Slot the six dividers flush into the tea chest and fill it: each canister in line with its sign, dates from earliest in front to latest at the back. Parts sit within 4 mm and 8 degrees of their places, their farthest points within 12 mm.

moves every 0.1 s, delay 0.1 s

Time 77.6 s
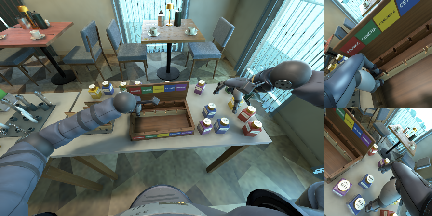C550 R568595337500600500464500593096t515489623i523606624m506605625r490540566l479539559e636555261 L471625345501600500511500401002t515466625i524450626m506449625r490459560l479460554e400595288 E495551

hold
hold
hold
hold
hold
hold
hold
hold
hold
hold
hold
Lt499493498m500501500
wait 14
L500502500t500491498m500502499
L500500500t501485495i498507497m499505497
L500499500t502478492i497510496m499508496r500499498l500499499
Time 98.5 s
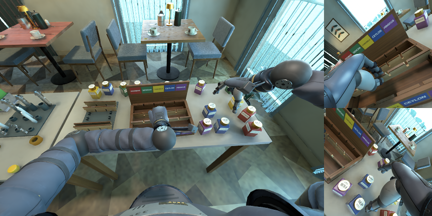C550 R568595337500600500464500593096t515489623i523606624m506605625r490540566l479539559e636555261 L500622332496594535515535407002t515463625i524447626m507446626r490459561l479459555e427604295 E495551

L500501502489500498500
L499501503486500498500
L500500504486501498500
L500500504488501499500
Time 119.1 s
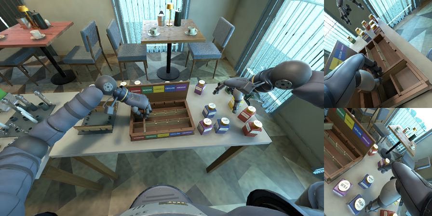C550 R568595337500600500464500593096t515489623i523606624m506606625r490540566l479539559e636555261 L478622338507600502400507494000t515462624i524446625m507447625r490457556l478459551e397594286 E495551

hold
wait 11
Lt502484495m498510495
hold
hold
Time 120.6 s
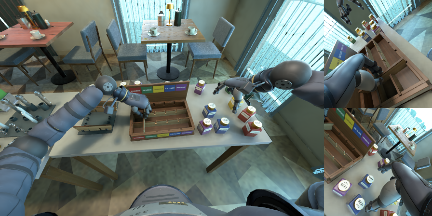C550 R568595337500600500464500593096t515489623i523606624m506605625r490540566l479539559e636555261 L478622338507600502400507494000t515462624i524446625m506447625r490457556l478459551e396594285 E495551

L500498498504500499500
L500496497507499499500m501509496
L500496498506499499500
hold
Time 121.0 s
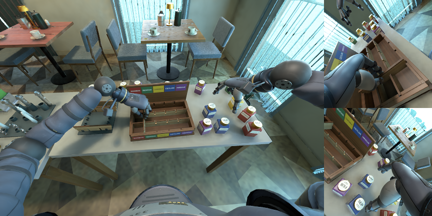C550 R568595337500600500464500593096t515489623i523606624m506606625r490540566l479539559e636555261 L478621338508599508401508494000t515461624i524446625m506447625r490457556l478459551e394595283 E495551

Lm499511494
hold
hold
hold
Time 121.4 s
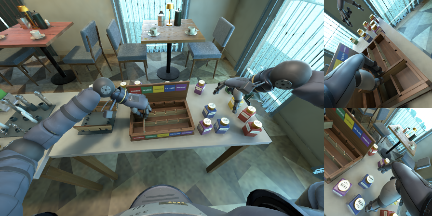C550 R568595337500600500464500593096t515489623i523606624m506605625r490540566l479539559e636555260 L478621338508599509401509494000t516461624i525446625m507447625r490457556l478459551e394595283 E495551

hold
hold
hold
hold
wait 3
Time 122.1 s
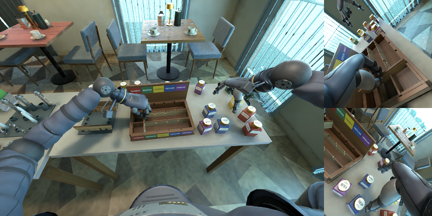C550 R568595337500600500464500593096t515489623i523606624m506606625r490540566l479539559e636555261 L478621338508599509401509494000t516461624i525446625m507447625r490457556l478459551e394595283 E495551

hold
hold
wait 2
L500502501498500499500
L499503502497500496500
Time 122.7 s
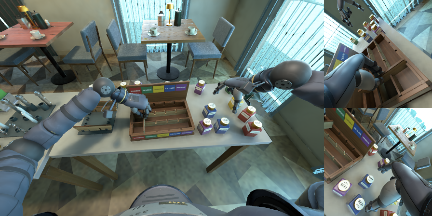C550 R568595337500600500464500593096t515489623i523606624m506606625r490540566l479539559e636555261 L478621338509599508401509494000t515461624i525446625m507447625r490457556l478459551e394595283 E495551

L496503501499500490500
L493503500501500487500
L498502500500500498500
L504501501499499511500
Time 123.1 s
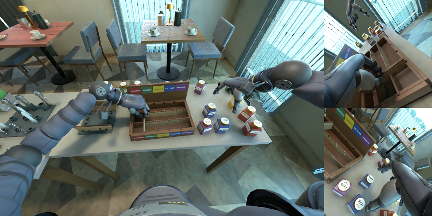C550 R568595337500600500464500593096t515489623i523606624m506606625r490540566l479539559e636555261 L478622338519598507402520494000t516461624i525445626m507446625r490457556l478459551e393597280 E495551

L508502501498500517500
L509501501498500516500
L503501499499500504500
L496502498501500491500
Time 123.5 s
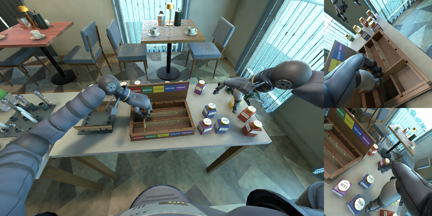C550 R568595337500600500464500593096t515489623i523606624m506606625r490540566l479539559e636555260 L479622338502600505400502494000t515463625i524447625m507448625r490457556l478459551e397593287 E495551

L495502499502500490500
L497503501
hold
hold
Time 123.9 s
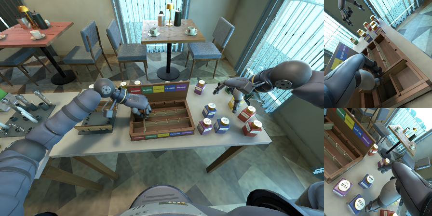C550 R568595337500600500464500593096t515489623i523606624m506606625r490540566l479539559e636555261 L478622339510599507401511494000t516462624i524446625m507447625r490457556l478459551e395595283 E495551

hold
hold
hold
hold
hold
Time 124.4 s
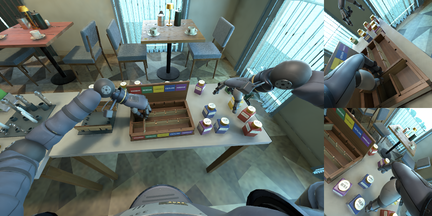C550 R568595337500600500464500593096t515489623i523606624m506606625r490540566l479539559e636555261 L478623339510599507401511494000t516462624i524446625m507447625r490457556l478459551e395595283 E495551

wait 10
L499501500503499498500
L499501500506499497500
L500502500505500498500
L500503501
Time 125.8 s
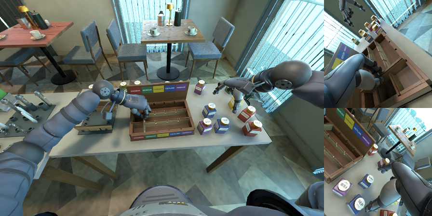C550 R568595337500600500464500593096t515489623i523606624m506606625r490540566l479539559e636555261 L478623339512599511401513493000t516462624i524446625m507447625r490457556l478459551e393596281 E495551

L500503501501500500500
hold
hold
Li498505498
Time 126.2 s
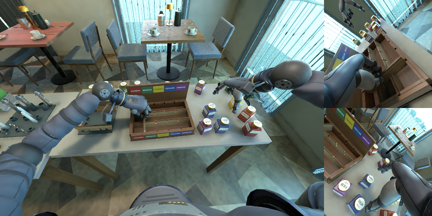C550 R568595337500600500464500593096t515489623i523606624m506606625r490540566l479539559e636555261 L478623339513598513401513494000t516461624i524446625m507447625r490457556l478459551e393597281 E495551

hold
hold
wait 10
L500497499505500498500
L500492497509500497500
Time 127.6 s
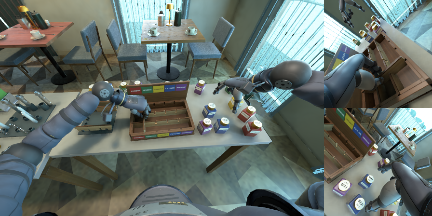C550 R568595337500600500464500593096t515489623i523606624m506605625r490540566l479539559e636555261 L478623339513598513401513494000t516461624i524446625m507447625r490457556l478459551e393597281 E495551

L500493497507499498500
hold
L500499500501500500500
hold
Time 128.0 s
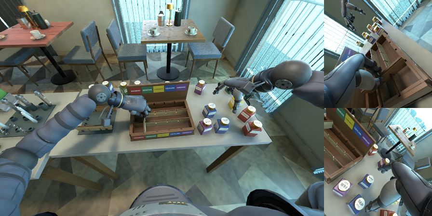C550 R568595337500600500464500593096t515489623i523606624m506605625r490540566l479539559e636555261 L478621338515597521402517495000t516461624i524445625m507447625r490457556l478459551e391597278 E495551

hold
hold
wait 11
L501502500499500502500
L500504500
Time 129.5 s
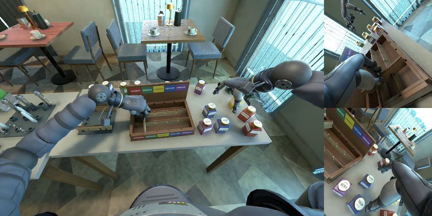C550 R568595337500600500464500593096t515489623i523606624m506605625r490540566l479539559e636555261 L478621338515597521401516495000t516461624i524445625m507447625r490457556l478459551e391597278 E495551

L497504499500501494500
L495504499500500488500t500485494i499507498
L498503499500500498500
L504503500499500511500
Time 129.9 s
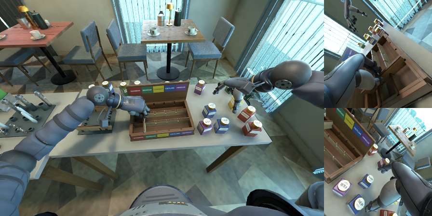C550 R568595337500600500464500593096t515489623i523606624m506606625r490540566l479539559e636555261 L477622338522595521403524495000t516460624i524445626m507446626r490457556l478459551e390598275 E495551

L509503501498500517500
L509503500497500516500
L503504499499500504500
L496504498501500491500i499504498
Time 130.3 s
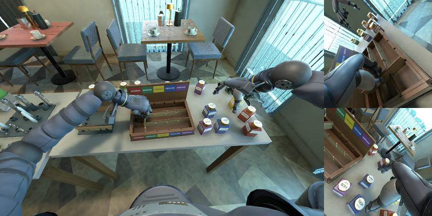C550 R568595337500600500464500593096t515489623i523606624m506605625r490540566l479539559e636555261 L479622338502598519400503495000t515463624i524447625m507448625r490457556l478459551e394595282 E495551

L495504498501500490500
L497505500
hold
hold
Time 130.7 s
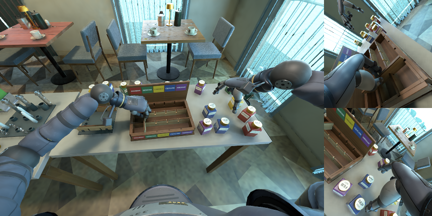C550 R568595337500600500464500593096t515489623i523606624m506606625r490540566l479539559e636555261 L478622338512597520401514495000t515461624i524446625m507447625r490457556l478459551e392597279 E495551

hold
hold
hold
hold
hold
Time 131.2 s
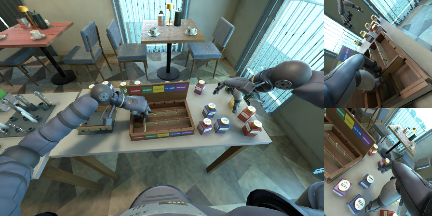C550 R568595337500600500464500593096t515489623i523606624m506606625r490540566l479539559e636555261 L478622338512597520401514495000t515461624i524446625m507447625r490457556l478459551e392597279 E495551

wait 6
Lt502485495i498506498
hold
hold
hold
hold
L500499498504501501500
L500496497508501502500
